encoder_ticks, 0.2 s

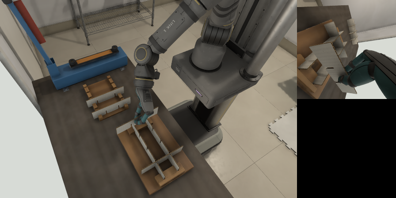R joints -42 21 -40 122 -90 -45 21, 483 136 917, 48 -1 -88, 9 99 4, 1, tips 12 30 105, 17 42 105, 4 45 105. Torso joints 532. Base. Camera 649 436 1503, -33 -49 -80, -86 51 5
1571,2283,1593,3439,1027,1540,2291,1,12,30,105,17,42,105,4,45,105,532,0,0,2048

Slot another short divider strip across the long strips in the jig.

1496,2263,1648,3447,1093,1643,2321,0,12,34,104,17,44,105,4,44,105,532,0,0,2048
